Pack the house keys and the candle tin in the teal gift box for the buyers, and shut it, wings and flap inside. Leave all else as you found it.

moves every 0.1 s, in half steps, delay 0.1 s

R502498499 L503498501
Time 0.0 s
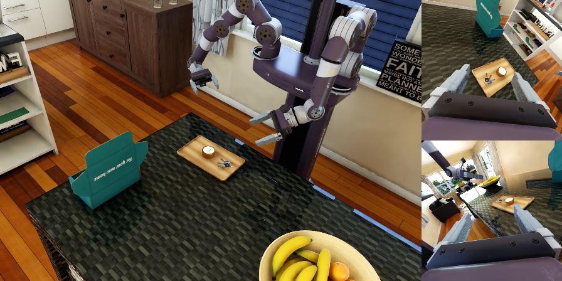C539 R512704600530506405406521472094e527642641 L554689501413549497485480597094e619596521

R493494493498510494500 L504500492507490500500
R479488483494524485500 L509502482517474500500
R456480472490544471500 L521506466532454500500
R433472463485562454500 L532510451544432501500
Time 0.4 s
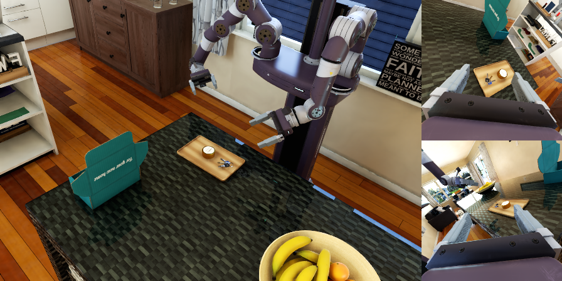C539 R509703598522503402406526480094e528642641 L554689499414550492476474594094e619596521

R423468466483570444500 L540514446551420504500
R419468474482572439500 L549514447553416507500
R418472484480572436500 L557516453552414508500
R422476496478570437500 L562516460550414512500
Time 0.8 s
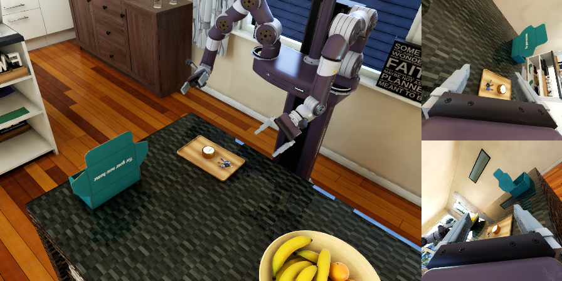C539 R492697591472493404423561519094e530636638 L562692488424555465435443551094e619595523

R429482510477570438500 L567516466546414517500
R439488520474570441500e508466473 L571516473544412518500e489488502
R452494529470568446500 L574516480541412520500
R465500537469568448500 L574516490536412521500
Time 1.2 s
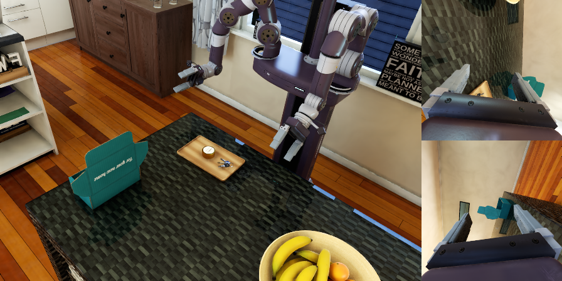C539 R475693593423506437482593531094e532624629 L578696480450565443437428472094e618592524

R480506545464570452500 L575516497534410525500
R496510551462572456500 L572516502531408527500
R515516553461572461500 L568516507527408528500
R531520552462574466500 L560516510523408530500
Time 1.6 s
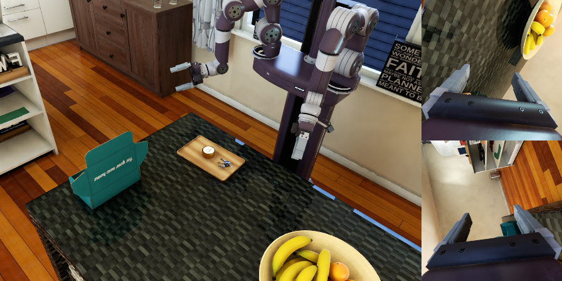C539 R471696603406526479526596502094e534613617 L594701479478574436489433426094e617590526

R547522550461576471500 L551516514522408531500
R563526546460578474500 L545514520520408532500
R574530534460578477500 L535516529522408536500
R581536512456578479500 L522518538525412536500
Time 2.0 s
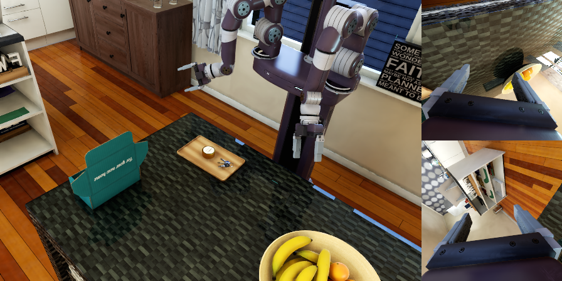C539 R482701614414547521534583456094e538606605 L605704483501582443557452433094e615590526

R581538488451574478500 L502518549534418539500
R581538466441568475500 L482518559542426544500
R578534448434564471500 L466514567550430548500
R575530433431556463500 L453508569557434551500
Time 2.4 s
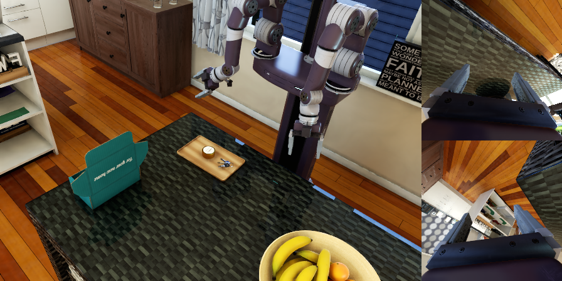C539 R500710610442572537510552415094e543600595 L603709495500595470596492474094e616587526

R574524424429550457500 L448502565557436551500
R571516417428548455500 L449498557556434546500
R569508413430550456500 L456494542552428540500
R567500415435554455500 L466494528547422533500
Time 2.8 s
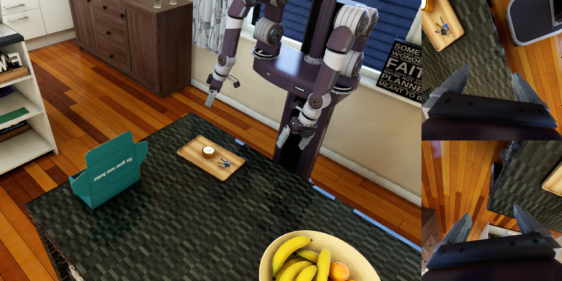C539 R516714593478597507480503402094e545591598 L592709508471596504592527530094e621588522

R559494420440562456500e479496515 L475496517545418527500
R551488426446568457500e484506516 L483496507544414521500
R543484436454574459500 L490496500542412519500
R532482444464580462500 L495496493540412519500
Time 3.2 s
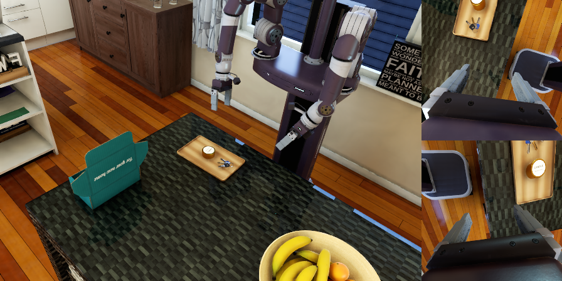C539 R527714578502597474439480423094e541590600 L587709510451587509554523581094e624591519

R524482450467582462500 L500496490532426514500
R516482453465582463500 L500498490523446509500
R507482461468568471500 L501500494512470504500
R502486474475550478500 L502498499504488502500
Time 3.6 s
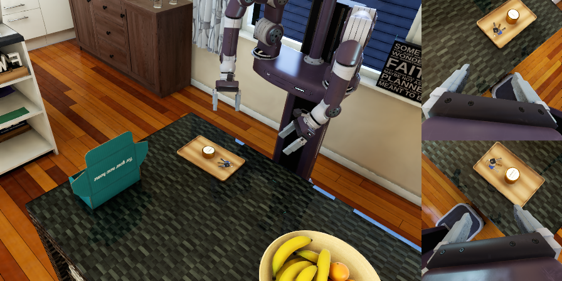C539 R533710565501584446401492485094e541592601 L587708508439579498497501600094e626594517

R500490486486530487500
R499496496495512496500
hold
R501498502
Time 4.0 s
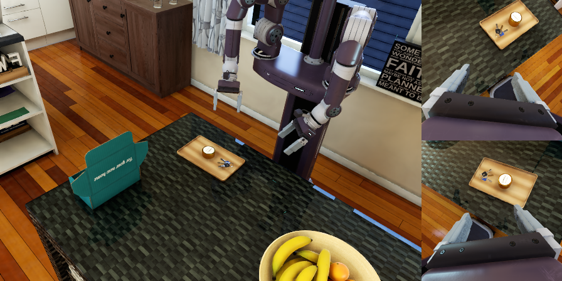C539 R533708562496579439400500505094e542593601 L587708508438579496494500600094e626594517

hold
B500495502
B500484508
B500469516
R495500506499500498500 B500456522
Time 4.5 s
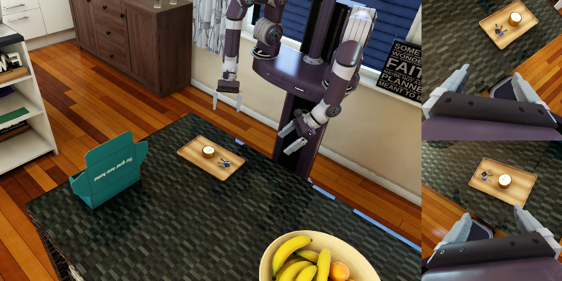C539 R532708562497579439400499504094e540593603 L586708509438578496494500600094e625594519

B500448525
R498500504 B500444527
B500446526
B500454523
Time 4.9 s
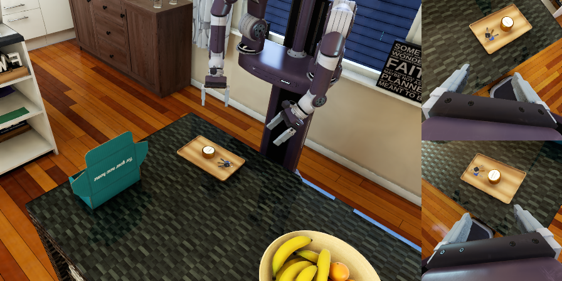C539 R520708571501579439400500498094e523594612 L578708521439579492487500599094e615594535

R503498498 B500465518
B500480511
hold
hold
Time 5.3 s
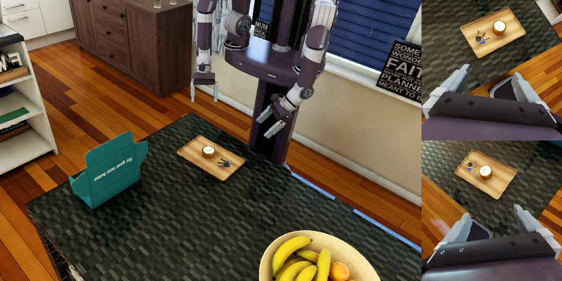C539 R507708578506579439400500491094e512593617 L568708532440579488481501598094e607594546

hold
hold
hold
hold
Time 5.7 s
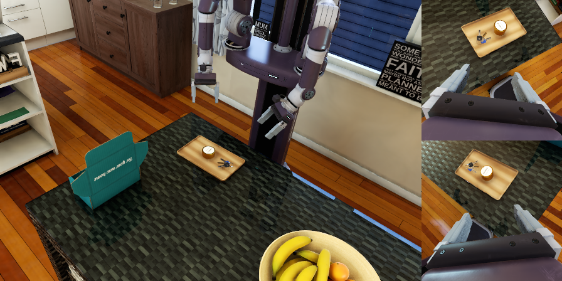C539 R509708577505579439400500491094e512593617 L570708531439579488481500598094e607594546

hold
hold
R505502482500498500500 L486504490500498500500
R505508462500496500496 L468512478500496500493
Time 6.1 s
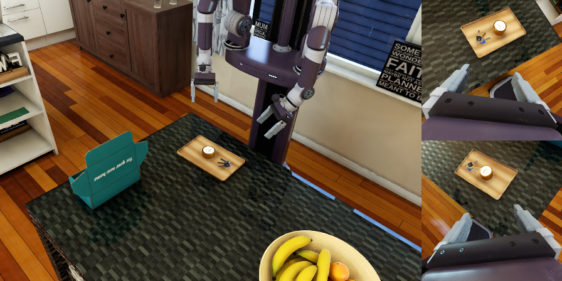C539 R508708577505579439400500491094e512593617 L569708531440579488481500598094e607594546

R507512439503492501500 L446520464501494497500
R509516418503490501500 L430524451501492497494
R512520404503490501500 L420528444501490497500
R513520399503488501495 L416530441501488497495
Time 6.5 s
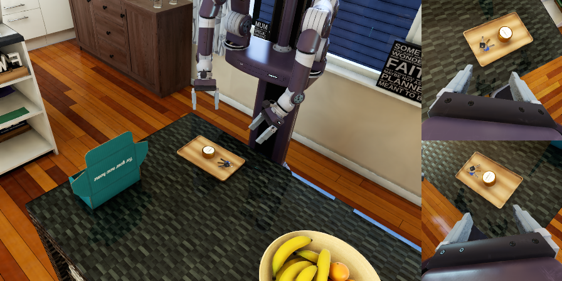C539 R510711564508580441401500486090e514597608 L558712524441580486476500597082e599599544

R514522400503488501500 L418528445499490498500
R513526403502490499500 L426526449499490498500
R516536414500492500500 L443518459500492500500
R515546427500494500500 L460510474498494501500
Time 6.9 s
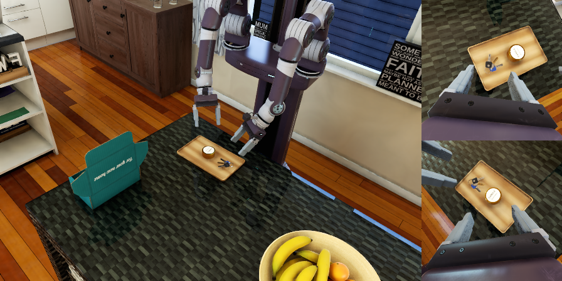C539 R512718542513582444403500477085e516604593 L540719511444581482469500595077e586608540

R511542449 L481504486
R508530473
R506514488
R502504499 L502498503500500500500
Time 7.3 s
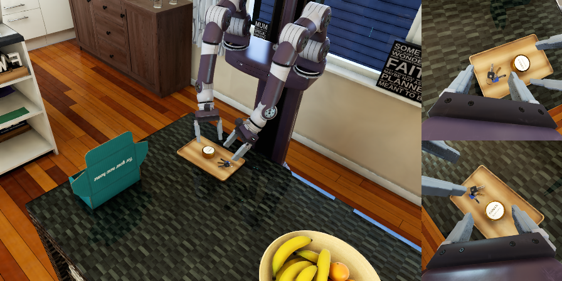C539 R514727530515582445403500475085e517614584 L534721507444581480466500594077e583610539

hold
hold
hold
hold
R501496502 L501496502
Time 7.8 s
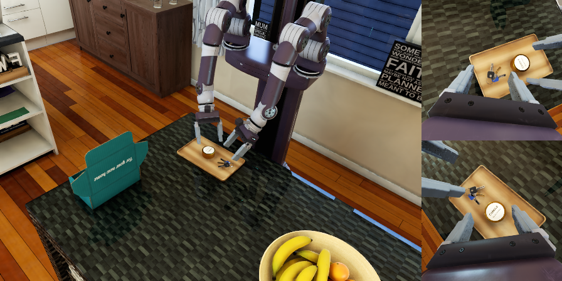C539 R514728529515582445403500475085e517615584 L534721507444581480466500594077e583610539

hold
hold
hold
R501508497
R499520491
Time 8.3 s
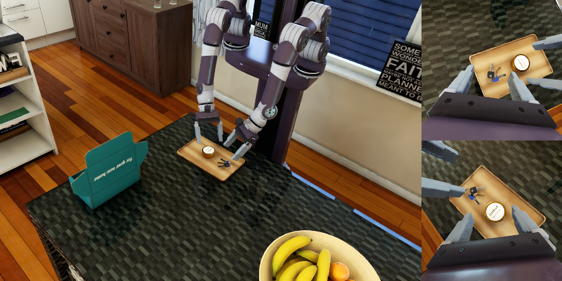C539 R514727529515582445403500475085e517615584 L534721507444581480466500594077e583610539

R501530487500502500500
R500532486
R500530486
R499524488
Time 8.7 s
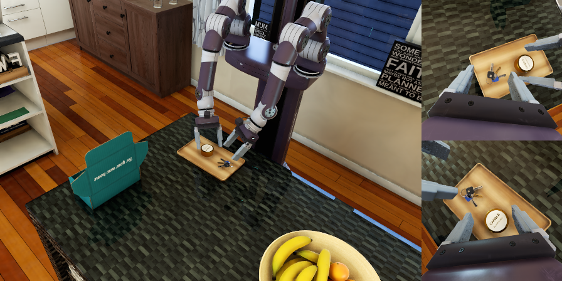C539 R514734526514582445403500476085e517621582 L534721507444581480466500594077e583610539

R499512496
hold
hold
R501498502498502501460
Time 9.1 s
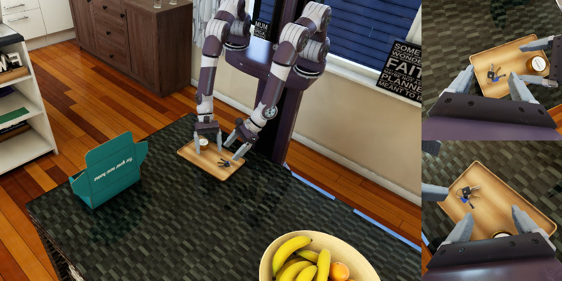C539 R514737525514582445403500476085e517625580 L534721507444581480466500594077e583610539

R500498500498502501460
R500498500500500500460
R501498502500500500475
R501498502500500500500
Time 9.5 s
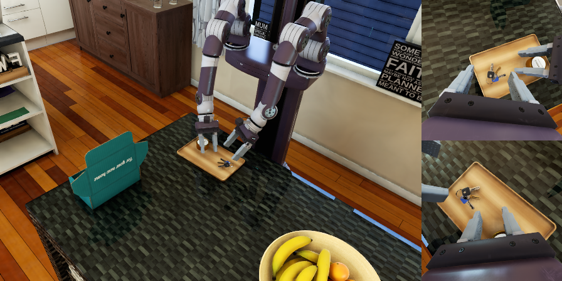C539 R514737524513582444403500476045e517625580 L534721507444581480466500594077e583610539

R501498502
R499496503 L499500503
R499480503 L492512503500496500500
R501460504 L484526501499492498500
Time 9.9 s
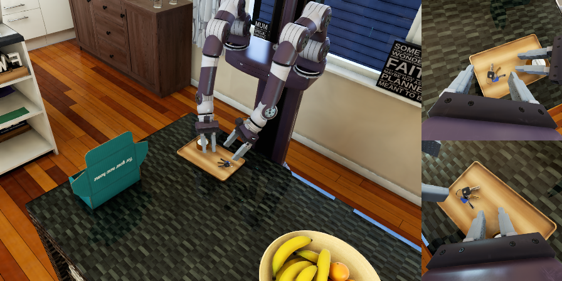C539 R514737525514582444403500476030e517624581 L534721507444581480466500594077e583610539

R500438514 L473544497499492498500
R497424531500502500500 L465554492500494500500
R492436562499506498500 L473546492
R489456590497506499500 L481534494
